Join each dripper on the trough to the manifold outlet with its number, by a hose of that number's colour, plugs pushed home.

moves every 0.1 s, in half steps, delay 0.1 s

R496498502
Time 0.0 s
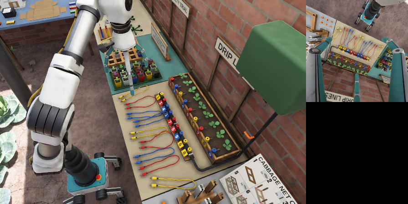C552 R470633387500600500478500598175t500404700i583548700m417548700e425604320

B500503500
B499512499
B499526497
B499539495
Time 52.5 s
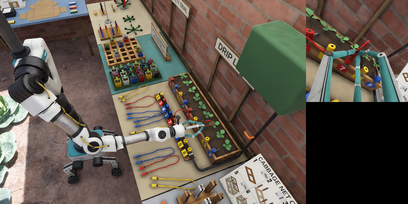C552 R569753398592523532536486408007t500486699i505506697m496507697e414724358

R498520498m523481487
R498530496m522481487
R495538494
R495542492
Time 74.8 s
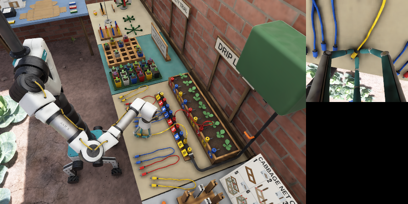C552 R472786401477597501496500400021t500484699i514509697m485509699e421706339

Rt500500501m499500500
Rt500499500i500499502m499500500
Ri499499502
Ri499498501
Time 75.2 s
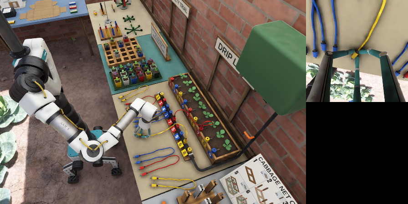C552 R472786401477597501496500400018t500484700i511507698m485509699e421706339

Ri499498501
Rt500502500i502500501m501499500
Rt500510497i493495497m511493496
Rt500517494i484490493m520488492
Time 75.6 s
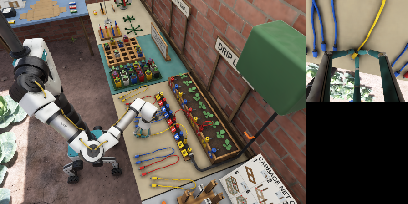C552 R472786401477597501496500400014t500485700i509506698m487508699e421706339

Rt500521491i478486489m523486489
R496502500i480485490m515487493
Ri481484490m511487494
Rt500519493i482484490
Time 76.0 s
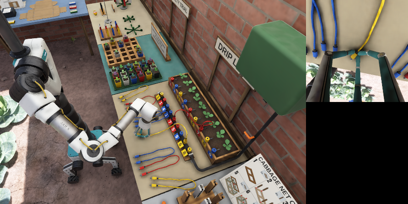C552 R472787401477597501496500400007t500486698i505506697m495507696e421706339

Rm510486494
hold
Ri483483490m510486495
hold
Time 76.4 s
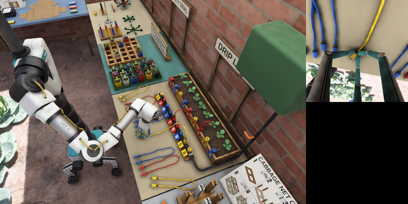C552 R472787401477597501496500400007t500486698i505505697m494507696e421706339

R496492500i481487491m516487492
R498482500
R502462502500498496500
R510442503501498492500t500513496i489490495m509491496
R525428505502494482500e505472475
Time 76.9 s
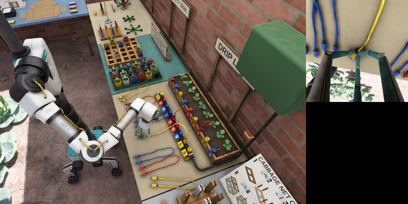C552 R472784401477597501496500400007t500486698i505506697m495507696e421705338

R541420510505492471500e505468471
R559416510506488461500
R568416511507486455500
R574414512509484453500
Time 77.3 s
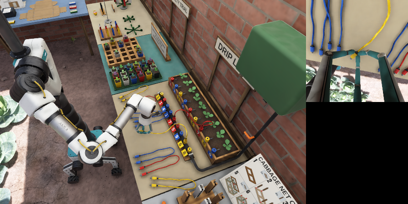C552 R480773403492600503501503400008t500486698i505506697m494507697e421700334

R576414512509484451500
R576416512509484451500
R576418512509484449500
R576418512509484449500
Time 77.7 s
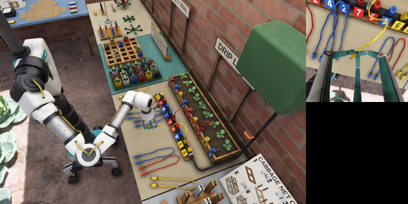C552 R493760405517598508511506401008t500486698i505506697m494507697e420697330

R578418512509484449500
R578418512509484449500e485484473
R578422512509484451500
R582428512509484449500
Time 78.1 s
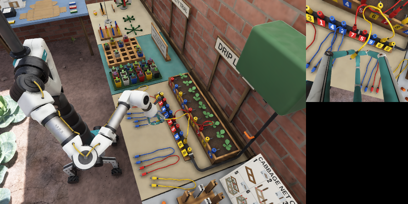C552 R507747407541590515521507402008t500486698i505506697m494507697e419695327

R586438511509484449500
R592456513509484449500
R600468512509484449500t500514495
R606482513509484449500t500515495i487489494m511490495e489528511
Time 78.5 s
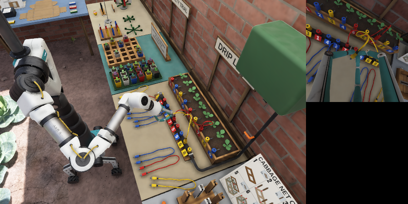C552 R522738409561575524531505405008t500486698i505506697m494507697e417697326

R610488515509484449500t500518494i485488492m513489493e492534519
R610494515509484449500t500520493i482486491m516487492e495542531
R610500515509484449500i481486490m517487492e496552543
R606512517511484447500t500520493e496566561
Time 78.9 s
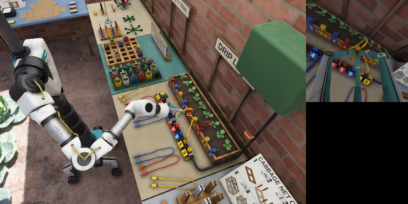C552 R541735412576556533539500408007t500486698i504506697m494507696e416702330

R600528518509484449500
R588546517509486453500
R572560517506488459500
R550564515505492471500
